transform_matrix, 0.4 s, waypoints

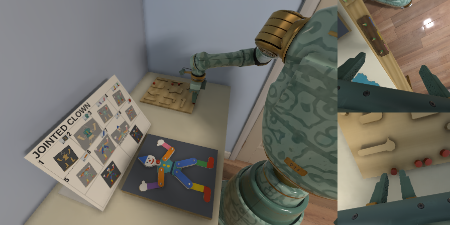R 108 -501 47, 0 0 -100, -78 -63 0, 23. L 412 119 178, 0 0 -100, 0 100 0, 110. Base. Camera 596 7 603, -39 -61 -69, -85 53 1
right matrix: 0.629 -0.778 0.004 0.108 -0.778 -0.629 0.000 -0.501 0.002 -0.003 -1.000 0.047; gripper: 0.023
left matrix: -1.000 0.000 -0.001 0.412 0.000 1.000 0.000 0.119 0.001 0.000 -1.000 0.178; gripper: 0.110
base: 0.000 0.000 0.000

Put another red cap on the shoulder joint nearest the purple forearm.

right matrix: 0.628 -0.778 0.003 0.107 -0.778 -0.628 0.000 -0.501 0.002 -0.002 -1.000 0.026
left matrix: -1.000 0.000 0.000 0.412 0.000 1.000 0.000 0.119 0.000 0.000 -1.000 0.178
